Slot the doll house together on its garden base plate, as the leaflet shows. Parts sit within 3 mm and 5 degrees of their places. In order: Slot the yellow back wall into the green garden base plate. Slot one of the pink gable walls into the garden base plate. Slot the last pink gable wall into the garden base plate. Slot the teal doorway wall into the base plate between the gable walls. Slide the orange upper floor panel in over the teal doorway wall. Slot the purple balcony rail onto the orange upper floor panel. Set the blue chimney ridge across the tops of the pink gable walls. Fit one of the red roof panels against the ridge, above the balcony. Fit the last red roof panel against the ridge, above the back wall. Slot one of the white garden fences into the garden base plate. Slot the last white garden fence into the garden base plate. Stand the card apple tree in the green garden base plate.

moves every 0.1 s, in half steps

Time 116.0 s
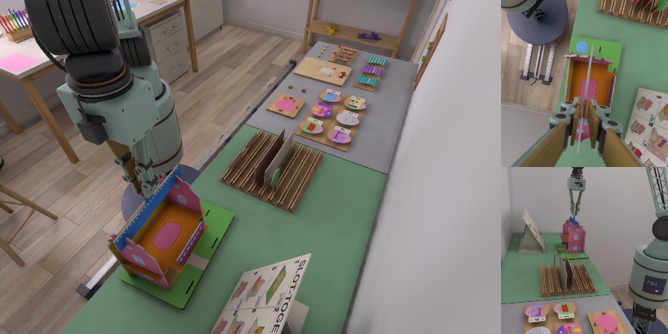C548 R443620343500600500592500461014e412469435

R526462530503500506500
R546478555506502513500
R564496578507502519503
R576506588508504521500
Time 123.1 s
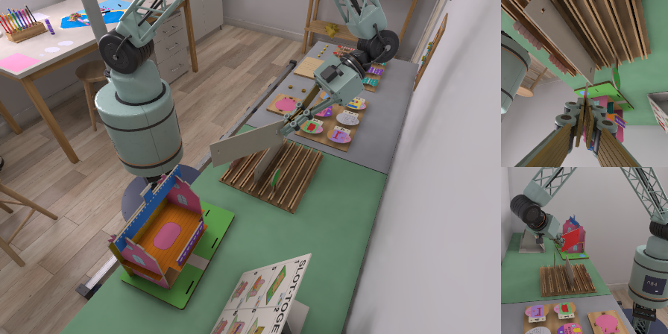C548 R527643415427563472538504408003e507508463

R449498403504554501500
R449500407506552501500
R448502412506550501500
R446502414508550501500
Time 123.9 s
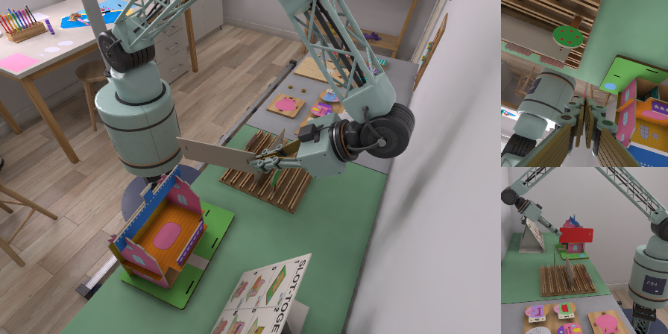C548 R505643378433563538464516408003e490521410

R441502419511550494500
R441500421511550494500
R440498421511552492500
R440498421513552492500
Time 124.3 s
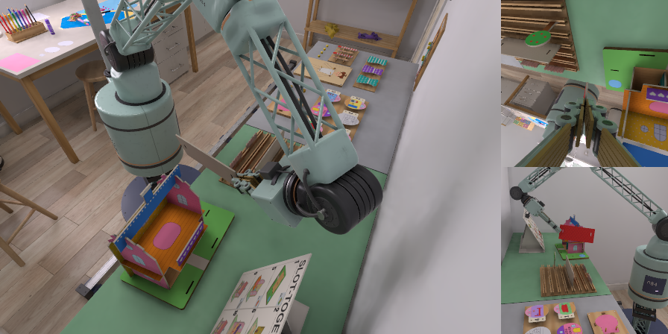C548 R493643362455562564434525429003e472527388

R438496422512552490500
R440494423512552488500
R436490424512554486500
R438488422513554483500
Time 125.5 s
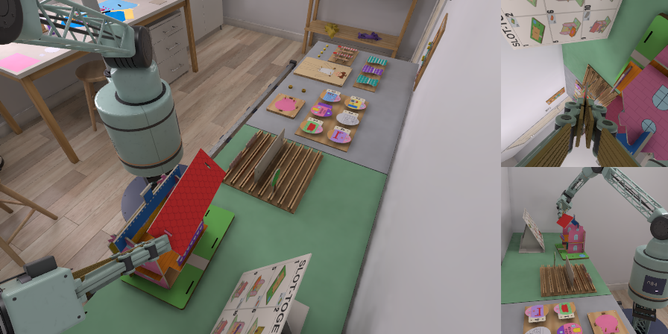C548 R451635312569537563433565535003e393536356

R431520465500526486500
R451526488499514494500
R470522503500506498500
R485518507
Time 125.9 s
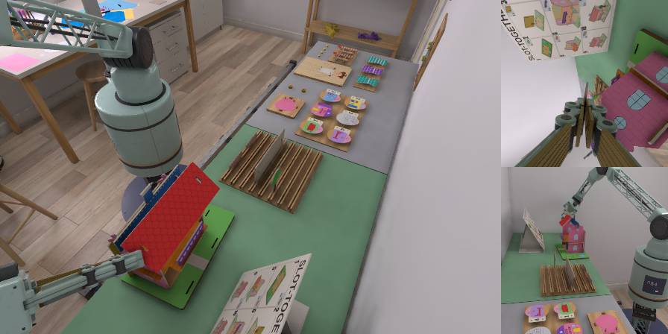C548 R440640308579531552444570544003e380538355

R492510503
R498504502
R498502500
hold
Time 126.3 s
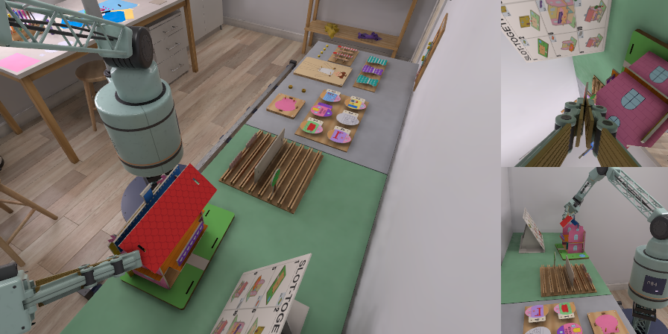C548 R439641308579532553443570543003e380539355

hold
hold
R496504503
R491508506
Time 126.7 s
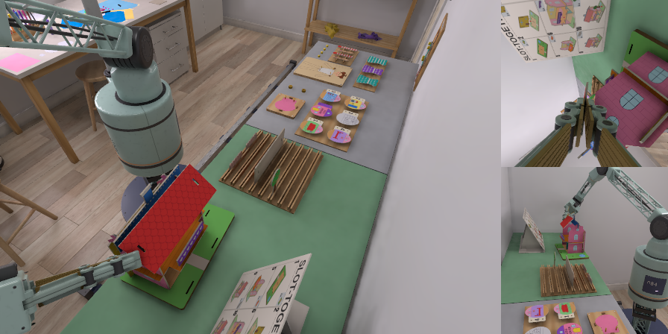C548 R438642309579532553443570543003e380539354

R491510506502502498500
R493508505
R497504505
R499500506500498500500
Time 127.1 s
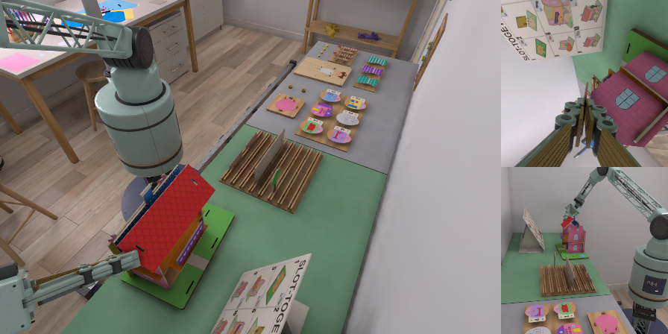C548 R437643310579531552444570544003e378540354

R501500506
R503500506
R500502502498498502500
R498502500496494503500
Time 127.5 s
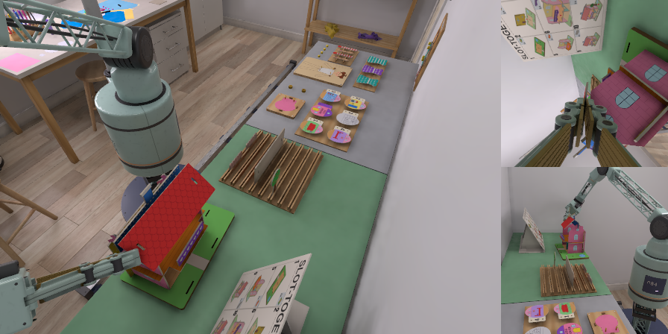C548 R437643310579532553443570543003e379539355

R498502498492490503500
R500502498490490504500
R500500498492492503500
hold
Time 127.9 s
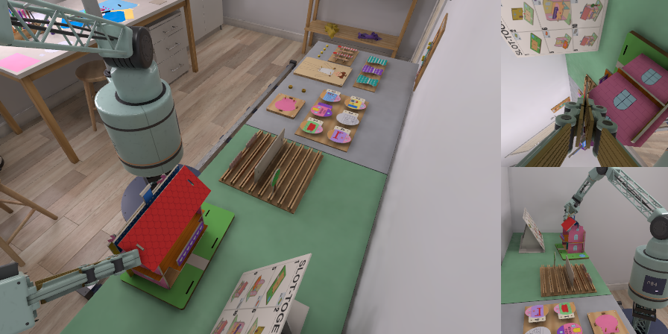C548 R437643310574537556439571535003e381538355

hold
hold
R500500498496496501500
R502498498492490503500
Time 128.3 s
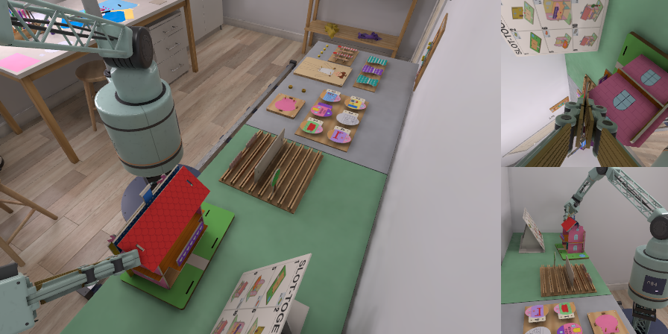C548 R437643310573538556438571533003e381538355

R502498498491488506500
R502498498492490503500
R500498500494494501500
R501500504494494501500
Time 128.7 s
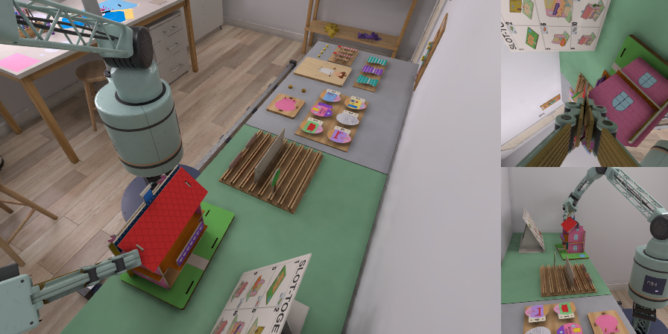C548 R438643310569542559435571526003e384537355

R500500502494494503500
R500500500494492503500
R500502498494494503500
R498502500
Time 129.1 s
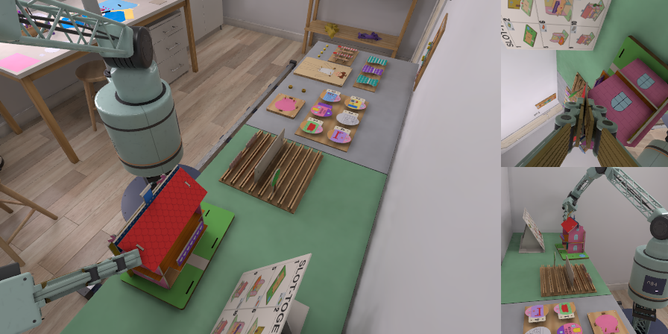C548 R438643310567544559433571522003e385537355

hold
R496502503498500500500
R498502500502504500500
R498502500506506499500
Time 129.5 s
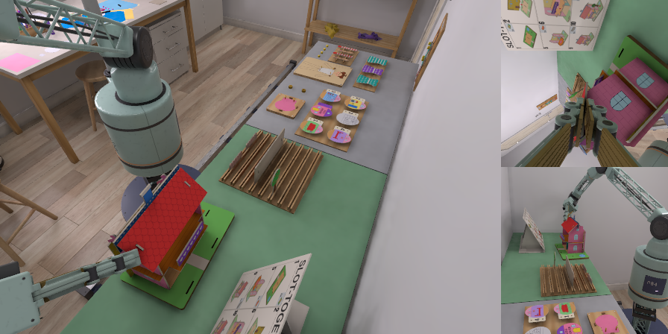C548 R437643310568543558434571525003e385536356

hold
hold
hold
R498500500500500500511
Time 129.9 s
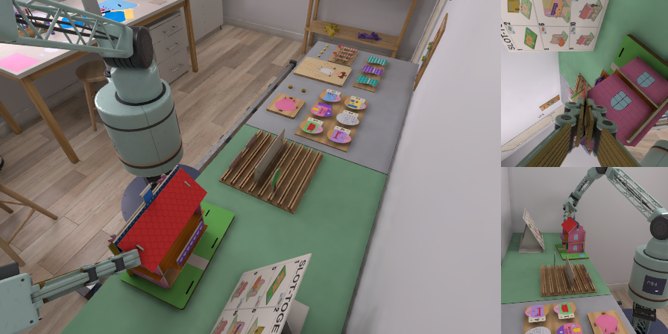C548 R437643310569543558434571526003e384537355

hold
hold
hold
R500500498
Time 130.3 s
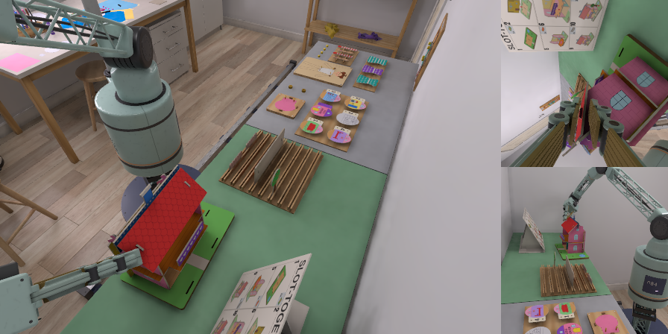C548 R437643310569542558435571526017e384537355

R495500485
R491500471
R498496468
R516488475
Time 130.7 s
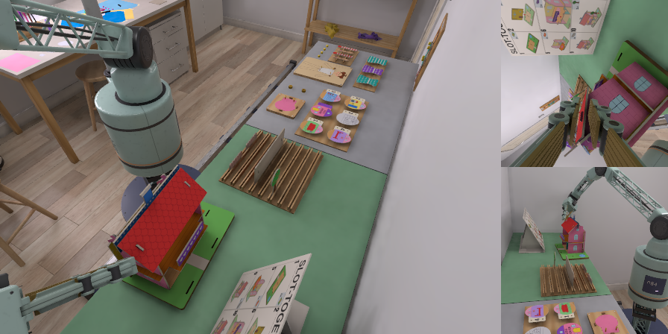C548 R436643305569543559434571526017e383540353

R548472483
R576458491
R601446507
R611442521
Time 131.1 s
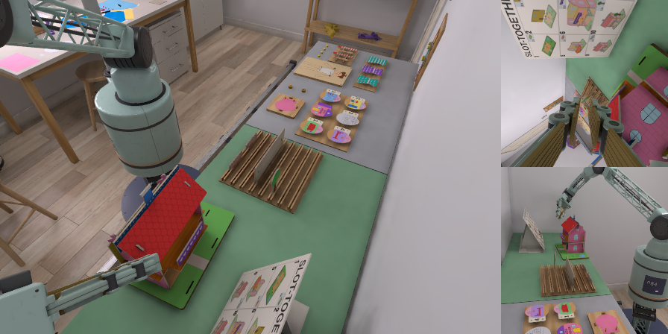C548 R453634304569543559434570526017e392538355

R613444541500500500500
R609448556500496502500
R602454573499486506500
R596462585500474512500
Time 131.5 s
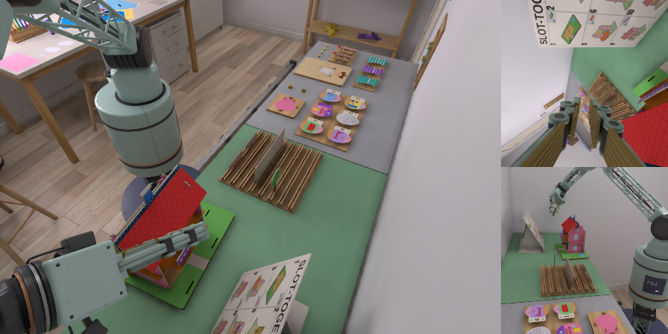C548 R475623317563545563430568521017e406526363

R586470595499462518500
R578478600500454522500
R569484606498448523500
R563492607496444523500
